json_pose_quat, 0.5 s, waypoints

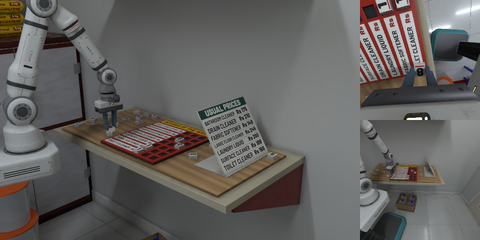R 412 -4 960, 0 0 -100, -99 -15 0, 27. Base. Camera -110 -1522 1501, 47 82 -31, 86 -50 -1
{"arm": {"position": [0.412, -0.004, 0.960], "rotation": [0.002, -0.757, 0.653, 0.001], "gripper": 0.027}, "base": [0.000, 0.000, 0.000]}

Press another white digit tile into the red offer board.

{"arm": {"position": [0.451, -0.126, 0.959], "rotation": [0.001, -0.493, 0.870, -0.002], "gripper": 0.018}}
